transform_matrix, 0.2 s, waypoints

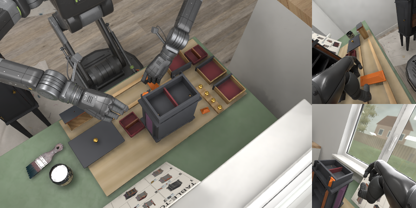R 620 -189 1087, 35 50 -79, 80 29 53, 8, tips 17 29 106, 19 60 107, 6 44 68, -10 41 60, -20 38 55. L 463 39 843, -6 -5 -100, -18 98 -4, 32, tips 16 -15 108, 16 -80 109, 6 -43 74, -10 -40 66, -21 -39 60. Base. Camera 967 -324 1887, -34 26 -90, 59 81 1
right matrix: -0.495 0.795 0.350 0.620 0.818 0.289 0.498 -0.189 0.295 0.533 -0.793 1.087; gripper: 0.008; thumb: 0.017 0.029 0.106; index: 0.019 0.060 0.107; middle: 0.006 0.044 0.068; ring: -0.010 0.041 0.060; little: -0.020 0.038 0.055
left matrix: -0.982 -0.179 -0.057 0.463 -0.176 0.983 -0.048 0.039 0.064 -0.037 -0.997 0.843; gripper: 0.032; thumb: 0.016 -0.015 0.108; index: 0.016 -0.080 0.109; middle: 0.006 -0.043 0.074; ring: -0.010 -0.040 0.066; little: -0.021 -0.039 0.060
base: 0.000 0.000 0.000

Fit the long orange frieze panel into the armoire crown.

right matrix: -0.495 0.795 0.351 0.619 0.818 0.289 0.498 -0.189 0.295 0.533 -0.793 1.088; thumb: 0.017 0.030 0.106; index: 0.019 0.059 0.107; little: -0.020 0.039 0.055
left matrix: -0.913 -0.402 -0.073 0.465 -0.401 0.916 -0.037 0.042 0.082 -0.004 -0.997 0.843; thumb: 0.015 -0.015 0.108; index: 0.016 -0.079 0.109; middle: 0.006 -0.044 0.074
